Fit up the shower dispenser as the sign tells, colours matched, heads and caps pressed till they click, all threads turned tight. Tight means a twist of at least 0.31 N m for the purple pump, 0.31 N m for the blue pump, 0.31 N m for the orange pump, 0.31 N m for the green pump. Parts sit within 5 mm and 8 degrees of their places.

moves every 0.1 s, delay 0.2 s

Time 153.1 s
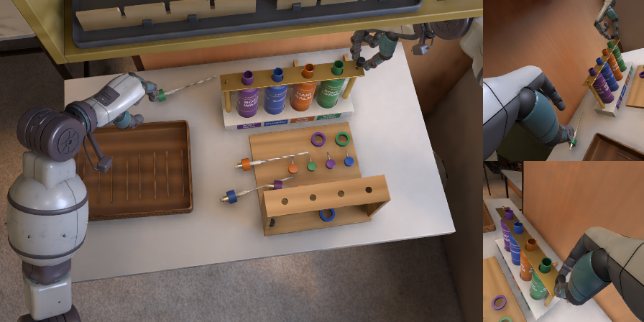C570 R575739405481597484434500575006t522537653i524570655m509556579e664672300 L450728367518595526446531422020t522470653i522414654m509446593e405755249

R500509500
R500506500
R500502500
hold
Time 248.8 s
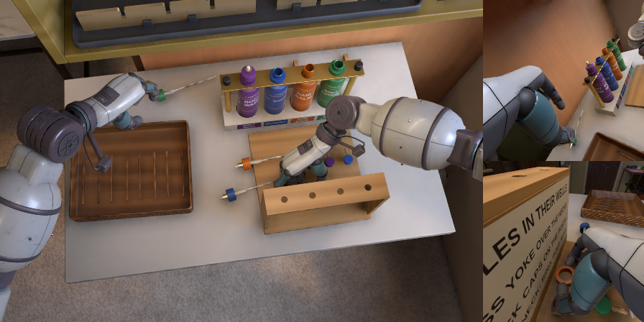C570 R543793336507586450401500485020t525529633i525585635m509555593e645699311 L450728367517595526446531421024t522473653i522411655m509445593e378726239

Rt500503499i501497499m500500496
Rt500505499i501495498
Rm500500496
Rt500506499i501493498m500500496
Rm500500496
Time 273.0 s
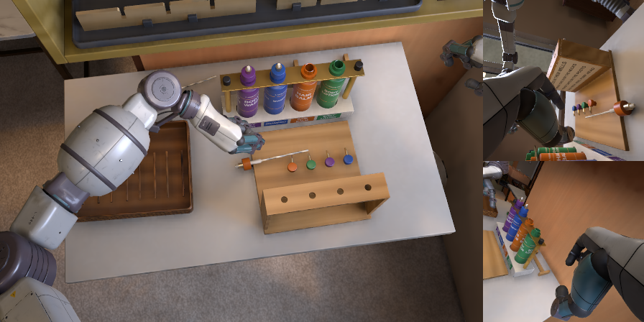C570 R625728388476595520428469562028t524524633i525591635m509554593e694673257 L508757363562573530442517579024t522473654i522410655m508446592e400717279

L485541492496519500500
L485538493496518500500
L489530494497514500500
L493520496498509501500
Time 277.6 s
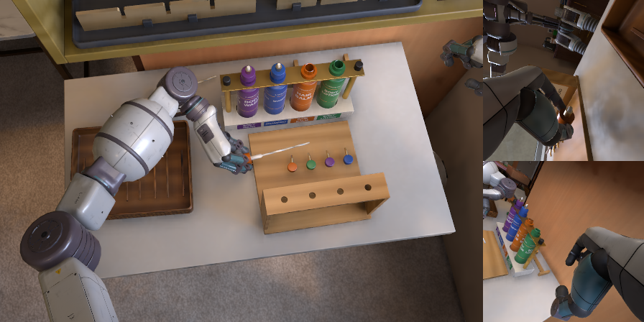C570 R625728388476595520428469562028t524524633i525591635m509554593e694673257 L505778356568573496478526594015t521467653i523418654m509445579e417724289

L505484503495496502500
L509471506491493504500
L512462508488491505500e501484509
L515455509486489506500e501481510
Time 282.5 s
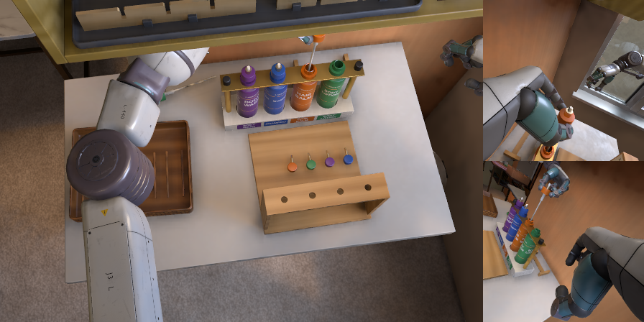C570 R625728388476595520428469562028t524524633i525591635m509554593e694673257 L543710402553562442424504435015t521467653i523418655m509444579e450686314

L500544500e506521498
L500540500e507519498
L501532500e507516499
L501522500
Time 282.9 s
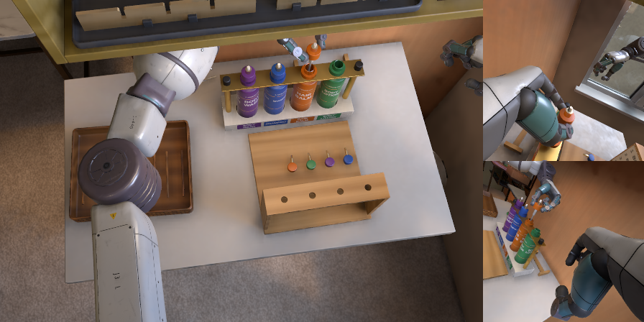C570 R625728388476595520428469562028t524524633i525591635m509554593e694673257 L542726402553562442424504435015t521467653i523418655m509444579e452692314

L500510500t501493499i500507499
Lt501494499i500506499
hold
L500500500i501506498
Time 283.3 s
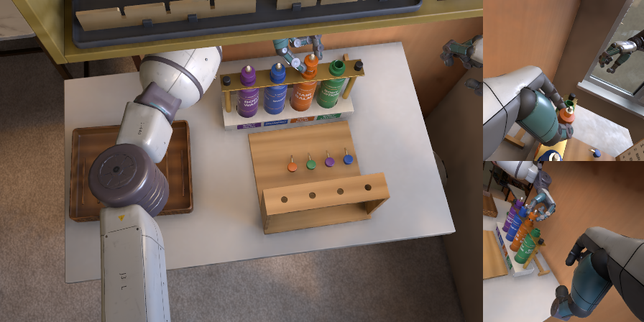C570 R625728388476595520428469562028t524524633i525591635m509554593e694673257 L543736402553562442424504435015t521467653i523418655m509444579e454697313

hold
hold
hold
L500503499
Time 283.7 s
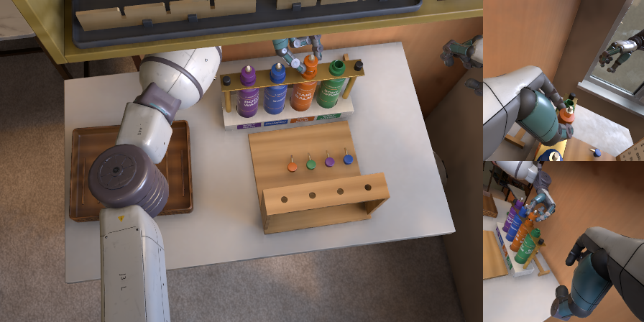C570 R625728388476595520428469562028t524524633i525591635m509554593e694673257 L543736402553562442424504435015t521467653i523418654m509444579e454697313

L500507499501500500500
L500509499
L500508500
L500507500
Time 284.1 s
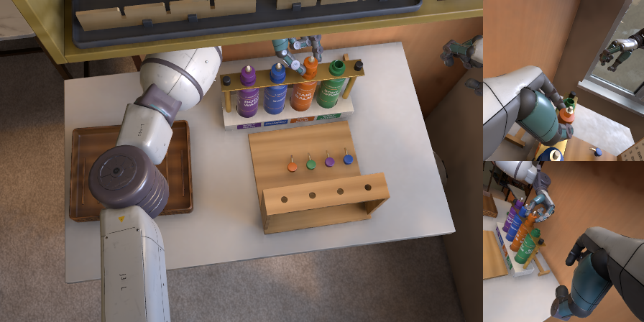C570 R625728388476595520428469562028t524524633i525591635m509554593e694673257 L543738402553563443424504435015t521467653i523418654m509444579e454698313

L500506500
hold
L500502500
hold
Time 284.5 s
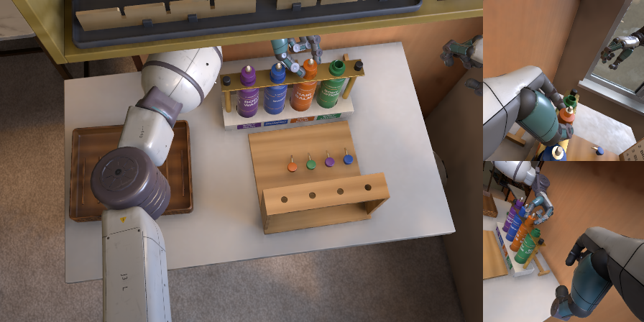C570 R625728388476595520428469562028t524524633i525591635m509554593e694673257 L543740402553563443424504435015t521467653i523418654m509444579e454700313

hold
Lt500492498i501507498
Lt500490498i501509498
Lt500489498i501511498
Lt500495499i501505499
Lt500501500i500500499
Li500499500
Lt500501500i500499500
Lt500501500i500499500
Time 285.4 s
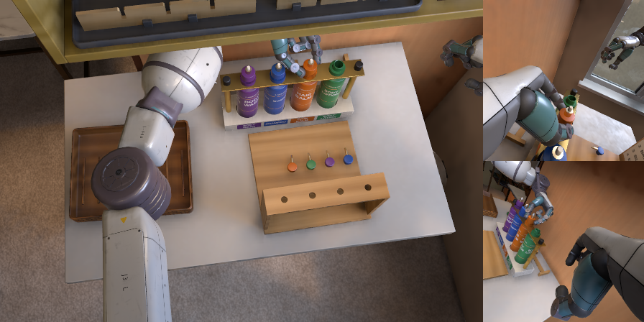C570 R625728388476595520428469562028t524524633i525591635m509554593e694673257 L543740402553563443424504435017t522468653i523417654m509444579e455700313

Li500499500
Lt499504500i499496500
Lt499505500
Lt500503500i500498500m500500501
Li500499500m500501505
hold
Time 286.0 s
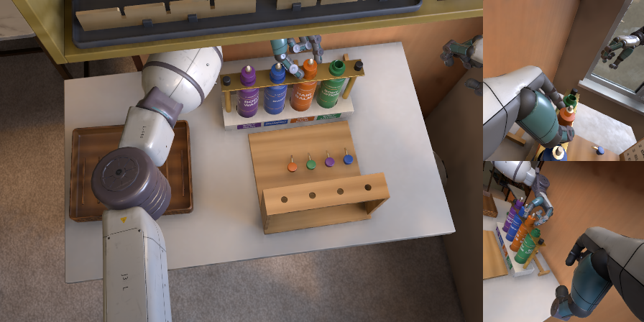C570 R625728388476595520428469562028t524524633i525591635m509554593e694673257 L543740402553563443424504435023t521472653i522413654m509444579e455700313

hold
hold
hold
L500496500
L500490500
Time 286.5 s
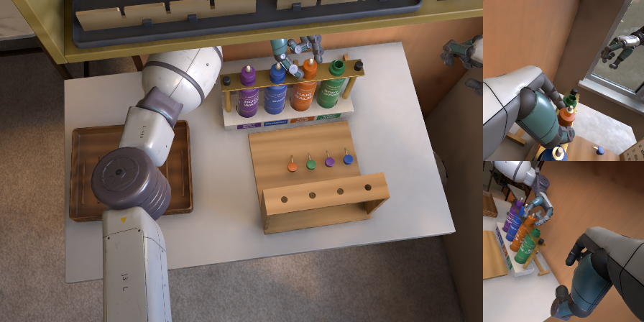C570 R625728388476595520428469562028t524524633i525591635m509554593e694673257 L543740402553563443424504435023t522472653i522413654m509445583e455700313

L495479500500498501500
L487470501501496503500m500501504e473480497
L474465503502492505500i500499500m500501506e457474493
L461469504503487507500m500500507e444473487
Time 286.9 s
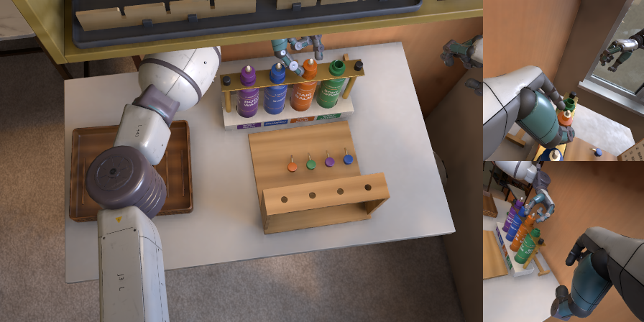C570 R625729388476595520428469562028t524524633i525591635m509554593e694673257 L542735402553563444425503433023t522472653i522413654m509445584e453698313

L451479505503484508500m500500503e439476481
L448485505503483509500m500500503e442475478
L449494503503483509500e447477477
L449504501502483509500m500500502e451480475
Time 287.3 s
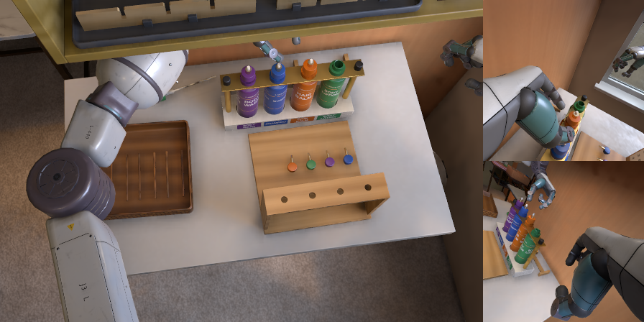C570 R625728388476595520428469561028t524524633i525591635m509554593e694673257 L523724405555572458441498419023t522472653i522411654m509446591e427685306

L449514500502483509500e456483475
L449522499502483509500e461485475
L451528498502484509500e467487477
L452530498502484509500e471486478
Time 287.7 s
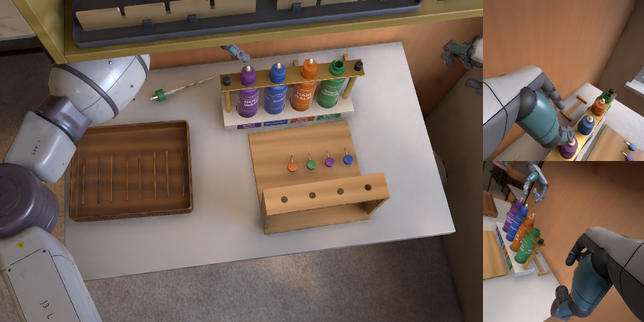C570 R625728388476595520428469562028t524524633i525591635m509554593e694673257 L505727406554579472460495409023t522472653i522411654m509446593e412679299

L453531498501484510500e476485481
L454532498501484510500e480484483
L456533498501484510500e485482486
L457534499501484510500e490483490
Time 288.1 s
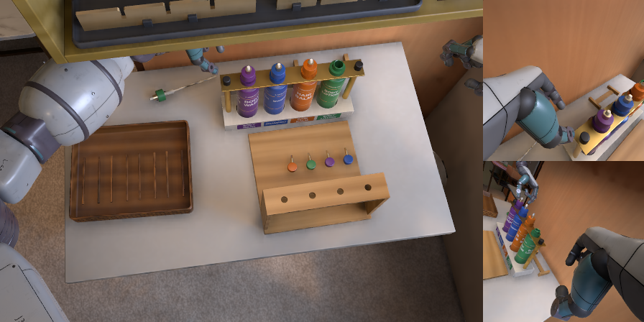C570 R625729388476595520428469562028t524524633i525591635m509554593e694673257 L483742405548587487485493401023t522473653i522411654m509446593e398673288

L458537499501484510500e495485495
L459538500501484510500
L460539501500484511500
L461540502500483511500
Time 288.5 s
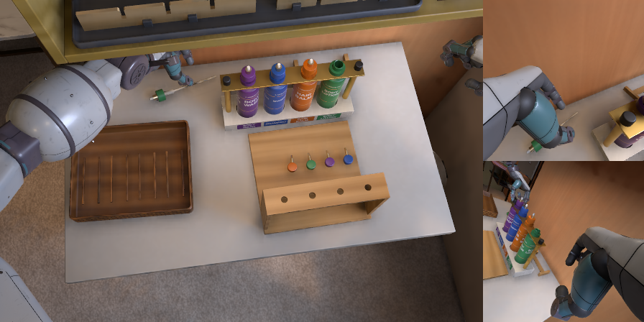C570 R625728388476595520428469562028t524524633i525591635m509554593e694673257 L465756405538592498509494401023t522472653i522411654m509446593e395667285

L462540502500483511500
L463539502501483511500e504512504
L468533501501486509500e504512504
L478523501501490507500e504509504
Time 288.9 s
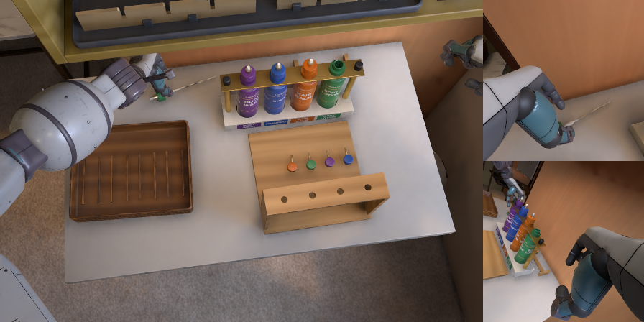C570 R625728388476595520428469562028t524524633i525591635m509554593e694673257 L451770406526596504529496404023t522472653i522411654m509446593e395669285

L488514501500494504500
L495506501
hold
L499500500500500501500
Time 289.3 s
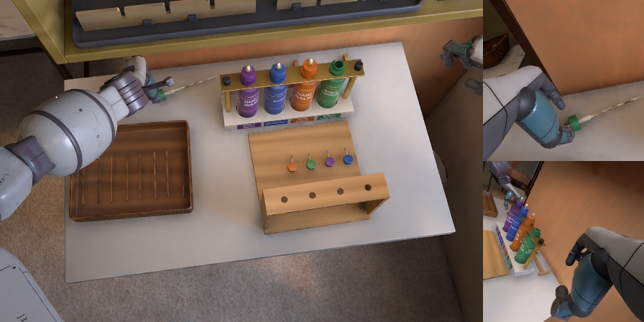C570 R625728388476595520428469562028t524524633i525591635m509554593e694673257 L442779407519598508541500409023t522472653i522411654m509446593e396673286

hold
hold
hold
L501507500
L502513501
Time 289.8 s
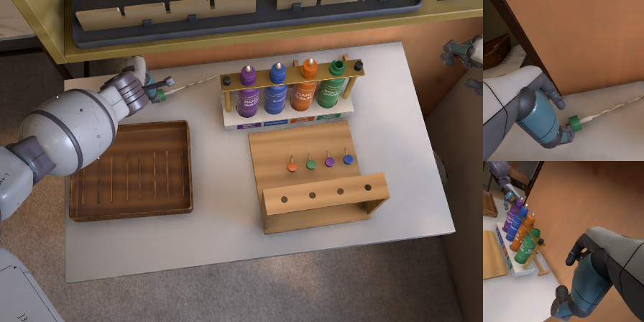C570 R625728388476595520428469562028t524524633i525591635m509554593e694673257 L442779407518598508541500409023t522472653i522411654m509446593e397673287

L503520501
L504521502
L504519501e507510506
L503514501
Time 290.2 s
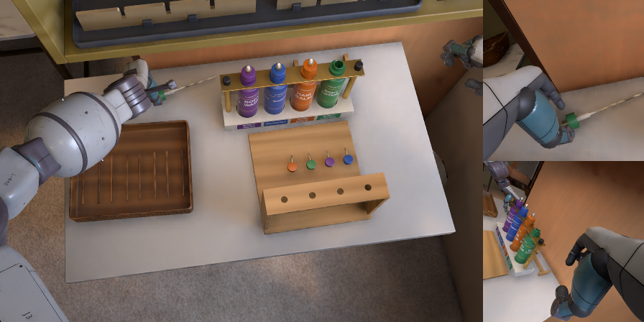C570 R625728388476595520428469562028t524524633i525591635m509554593e694673257 L443786407518598508541500409023t522472653i522411654m509446593e398677288

hold
hold
L500500500
hold
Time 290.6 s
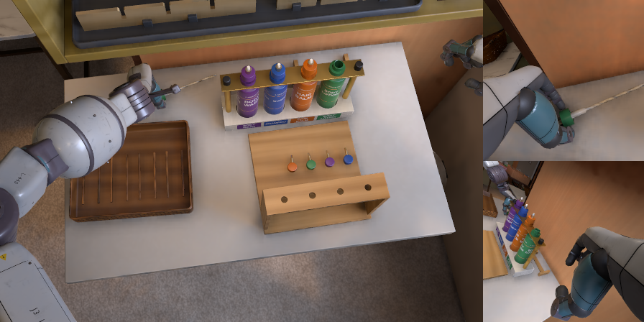C570 R625728388476595520428469562028t524524633i525591635m509554593e694673257 L444789407518598508541500409023t522473653i522411654m509446593e400679289

hold
hold
hold
hold
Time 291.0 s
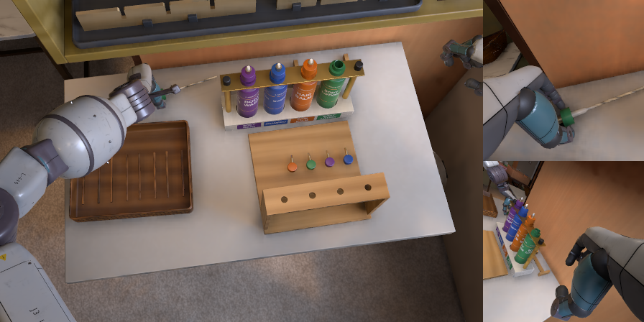C570 R625728388476595520428469562028t524524633i525591635m509554593e694673257 L444789407518598508541500409023t522472653i522411654m509446593e400679289

Lt500497500i500502500
Lt500496500i500503500
Lt500496500
Lt499496500i500503500
Li500503500
Lt500497500i500503500
Lt500496500i500503500
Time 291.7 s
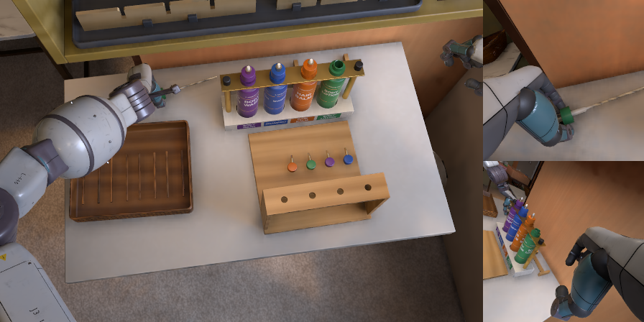C570 R625728388476595520428469562028t524524633i525591635m509554593e694673257 L444789407518598508541500409017t522468653i523414654m509446593e400679289

Lt500499500i500501500
Lt501495499i501506499m500500498
Lt501491498i502510498m500501496
Lt501490497i502510497
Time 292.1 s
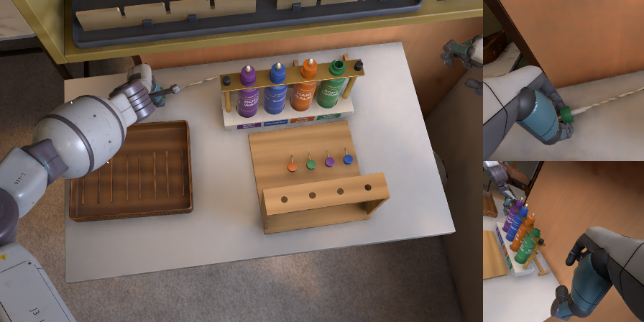C570 R625728388476595520428469562028t524524633i525591635m509554593e694673257 L444789407518598508541500409015t521466653i523416655m509446593e400679289

Lt501488497i501511497m500500496
Lt501488497m500500496
Li501511498m500500496
Lt501488497m500500496
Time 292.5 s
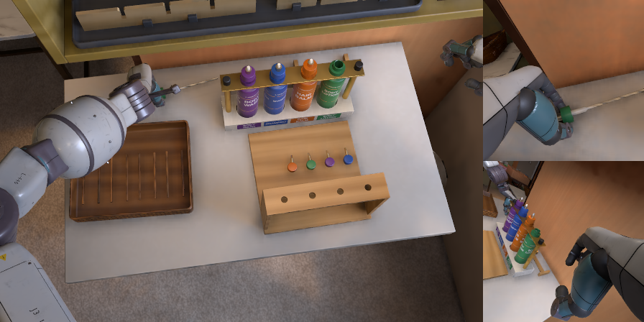C570 R625728388476595520428469562028t524524633i525591635m509554593e694673257 L444789407518598508541500409012t521465653i523418654m509446587e400679289

L500499500t501487497i502512497m500500496
L500495500i502513497m500500496
L500489500m500499497
L500482500t501486497m500499498
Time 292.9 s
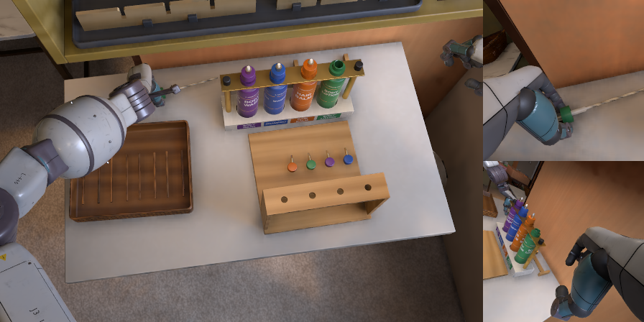C570 R625728388476595520428469562028t524524633i525591635m509554593e694673257 L444789407518598508541500409012t521464653i523418654m509446583e400679289

L500477500m500498498
L500479500i502514496e497486498
L500485500t502486496
L500492500t502485496i502515496
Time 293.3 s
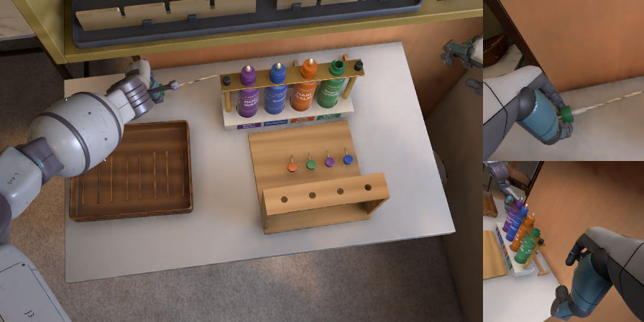C570 R625728388476595520428469562028t524524633i525591635m509554593e694673257 L444782407518598508541500409013t521464653i523418654m509445579e398675288

L500497500
hold
hold
L500494495501501502500
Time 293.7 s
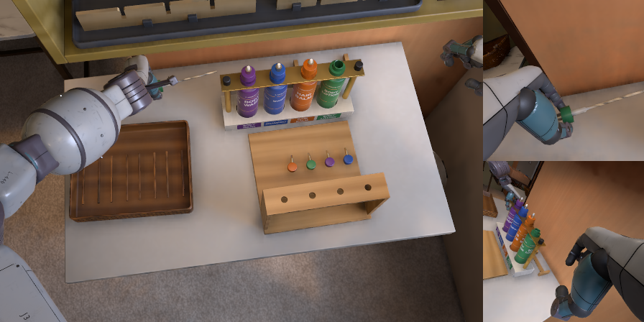C570 R625728388476595520428469562028t524524633i525591635m509554593e694673257 L444779407518598508541500409012t521464653i523418654m509444579e398673287

L500486487502503504500
L500474475503507507500
L500466466504510510500e477475475
L503460462505512513500
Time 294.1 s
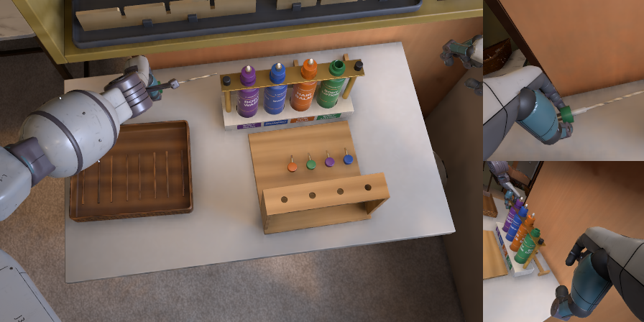C570 R625729388476595520428469562028t524524633i525591635m509554593e694673257 L444774403513599510537504407012t521464653i523418654m509444579e393670283

L508458462505513514500e476485471
L514459466505513514500
L520460472505513514500
L527460479505513514500
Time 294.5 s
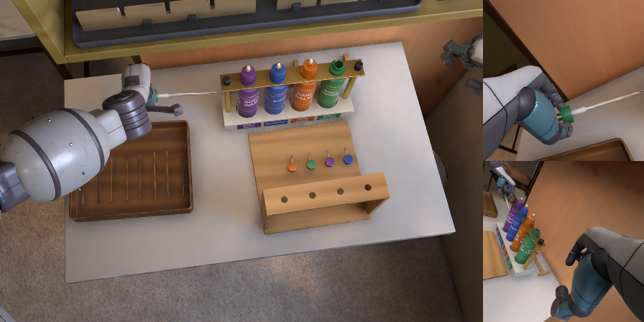C570 R625729388476595520428469562028t524524633i525591635m509554593e694673257 L445758388496599517519517403012t521464653i523418654m509444579e384663272

L534463483505513515500e506478503
Re500498501 L540466490505513515500e515475512
L546468495505513514500e520476518
L550470501506513514500e527476524
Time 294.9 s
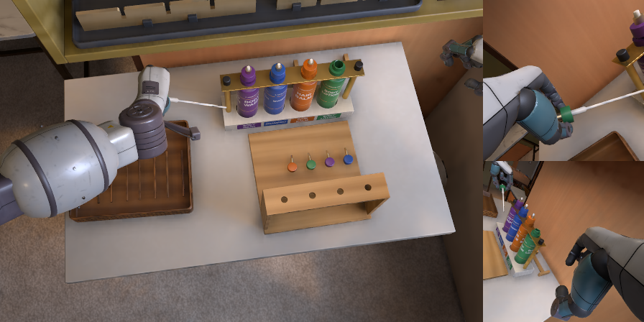C570 R625728388476595520428469562028t524524633i525591635m509554593e694673257 L455744381482595526500526403013t521464653i523418654m509444579e383657270

L552476503505512514500e531480528
L553475507506512514500e535479529
L554473508506512514500e537478528
L554475507506512514500e539477526
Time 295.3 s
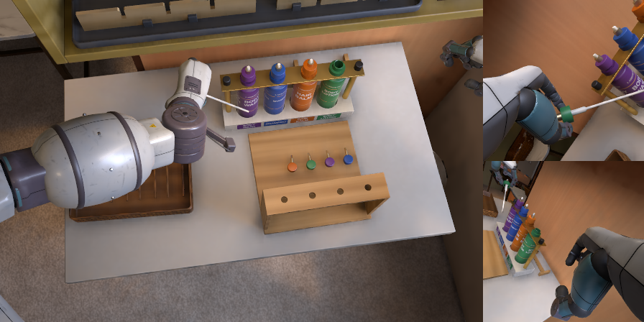C570 R625729388476595520428469562028t524524633i525591635m509554593e694673257 L475732382469588537477531408013t521464653i523418654m509444579e393648279

L553475506506512513500e540479524
L553475506506513513500e540479521
L552474507506513514500e541479519
L552476507506513514500e542479517
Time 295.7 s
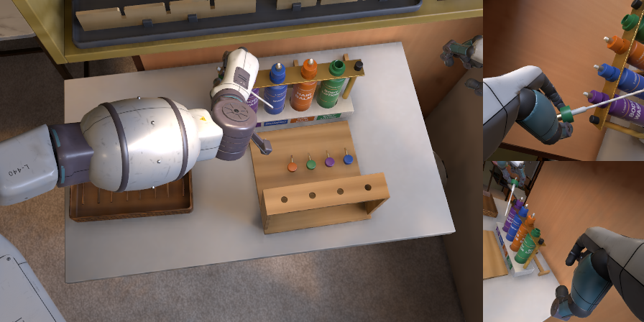C570 R625728388476595520428469562028t524524633i525591635m509554593e694673257 L496721386461577550456532416013t521464653i523418654m509444579e409639290

L553475507507512513500e545477515
L553475506507512513500e544479513
L552475506506512513500e543479510
L551475507506512513500e543478507
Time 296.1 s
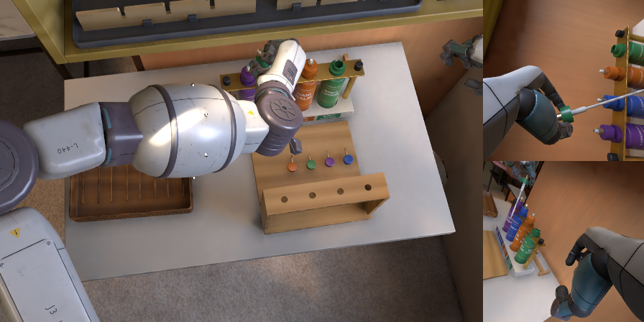C570 R625728388476595520428469562028t524524633i525591635m509554593e694673257 L520709390456562565434528430013t521464653i523418654m509444579e431627298

L551476507506512513500e537491509
L552477509506512513500e525512514
L552479512506512513500e523517515
L549484517507512513500e530511513
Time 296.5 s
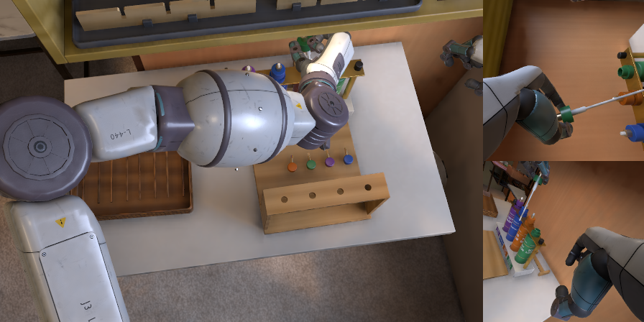C570 R625728388476595520428469562028t524524633i525591635m509554593e694673257 L541698393457548577419519444013t521464653i523418654m509444579e446624302

L547488519507511513500e529514513
L536493516506509510500e522515511
L523496512504506507500
L509498506
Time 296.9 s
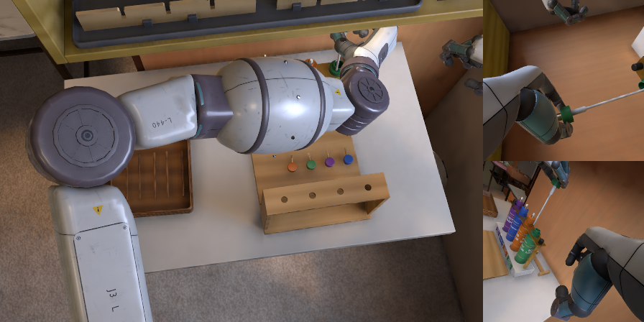C570 R625728388476595520428469562028t524524633i525591635m509554593e694672257 L560692400462534586410507457013t521464653i523418654m509444579e457629308

L502498503
L500500500
L500501500500501500500
hold
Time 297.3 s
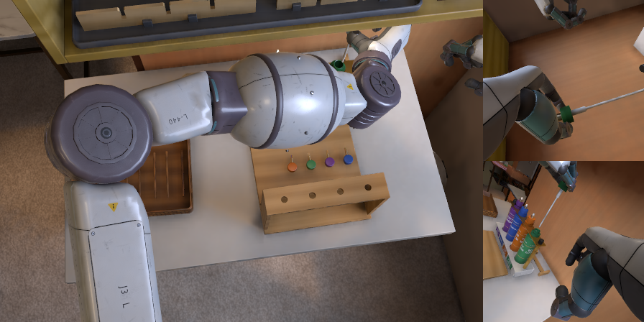C570 R625728388476595520428469562028t524524633i525591635m509554593e694672257 L562692402463532587409506459013t521464653i523418654m509444579e460630308

L500500500
hold
L498502500501500500500
L497506500
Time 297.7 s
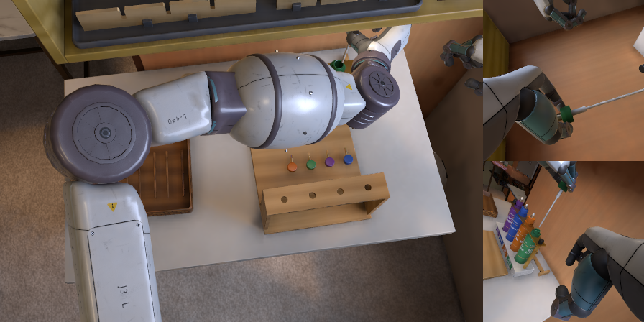C570 R625728388476595520428469562028t524524633i525591635m509554593e694672257 L563692402463532588409505460013t521464653i523418654m509444579e459630308

L496511501501500500500
L498514501
L499521501e503512505
L500528500e505515507
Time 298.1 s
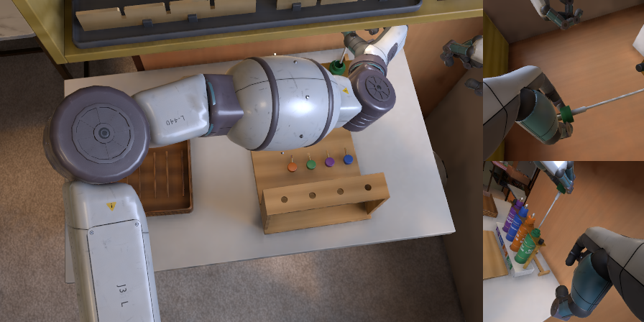C570 R625728388476595520428469562028t524524633i525591635m509554593e694672257 L561695402463531588409506460013t521464653i523418654m509444579e458633309

L500535500e499529509
L501541499e494545512
L500542500
L499545500
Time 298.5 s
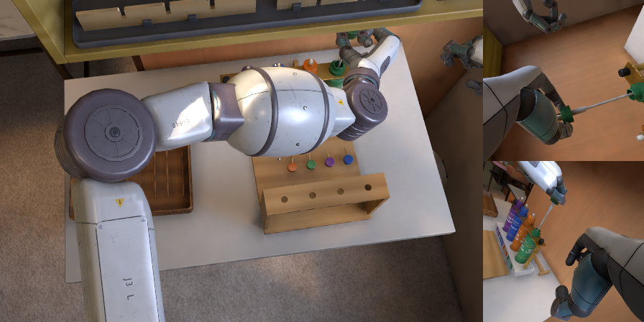C570 R625728388476595520428469562028t524524633i525591635m509554593e694672257 L562708402463530588409506460013t521464653i523418654m509444579e458644313

L499543500
L500542499e500541506
L501536499e497540504
L500527500e500531503
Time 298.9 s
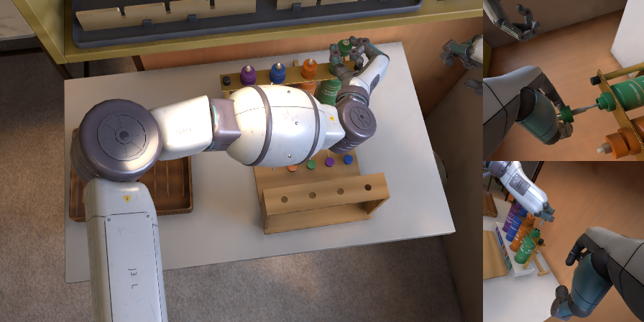C570 R625728388476595520428469562028t524524633i525591635m509554593e694673257 L561724402463531588409506460013t521464653i523418654m509444579e458656315

L500515501501500500500
L500507500
hold
hold
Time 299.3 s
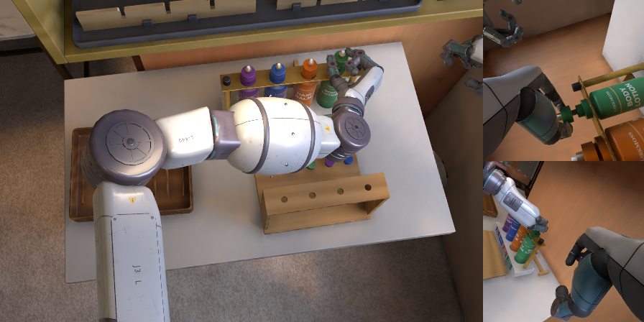C570 R625728388476595520428469562028t524524633i525591635m509554593e694673257 L562734402463530588409506460013t521464653i523418654m509444579e458668316

hold
hold
L499504500499500500500
L499507500
L500509500499500501500
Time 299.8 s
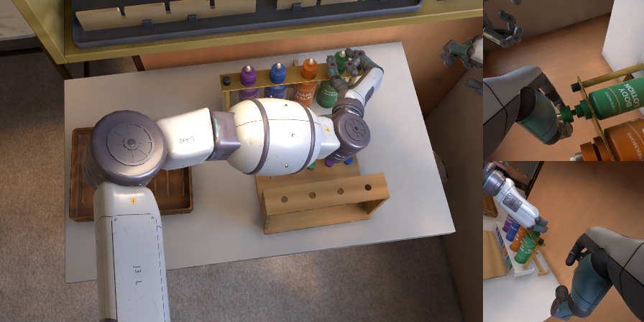C570 R625728388476595520428469562028t524524633i525591635m509554593e694673257 L561734402463530588409506460013t521464653i523418654m509444579e458668316

L500508500
L500507500
L500507499
hold
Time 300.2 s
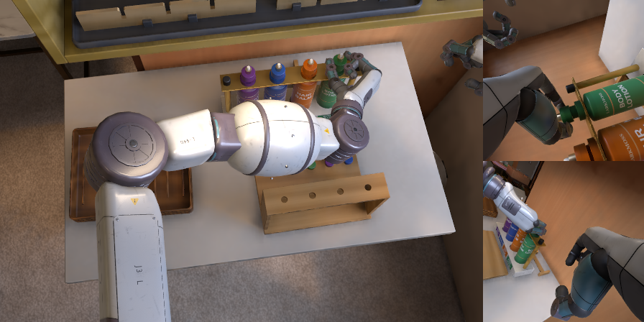C570 R625728388476595520428469562028t524524633i525591635m509554593e694673257 L561738402463531588409505460013t521464653i523418654m509444579e458671316

L500502500
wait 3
Rt500500501i500501502m500500501
Rt500494510i500509512m499501514
Rt501481518i501523518m498515539
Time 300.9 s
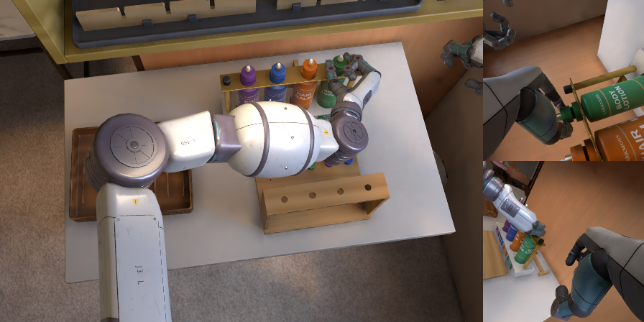C570 R625728388476595520428469562028t524524633i524592635m509554593e694673257 L561738402463530588409505460013t521464653i523418654m509444579e458671316

Rt499470517i503530514m497551555
Rt500469508i506523506m498565544
Rt497481501m499551519
Ri503505499m500530502
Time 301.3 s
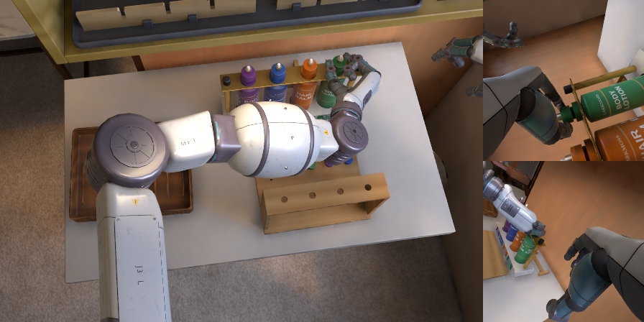C570 R625728388476595520428469562097t524494653i527625654m505599652e694673257 L561738402463530588409505460013t521464653i523418654m509444579e458671316

Rm500514499
hold
Ri500501500
Rt500503501i500493501m500495500 Lt502492498i501507498
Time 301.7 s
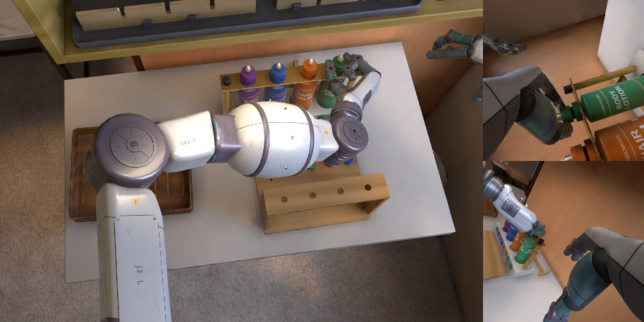C570 R625728388476595520428469562119t522486652i530629653m505630654e694673257 L561738402463530588409505460013t521464653i523418654m509444579e458671316

Rt500506501i500489501m500491500 Lt500499500i500501500
Rt500509501i500488500m500489500 Lt500501500i500499500
Rt499510500i500490500m500489500 Lt500501500
Rt499510500i500490500m500490500 Lt500501500
Rt500510500i500490500m500490500 Li500499500
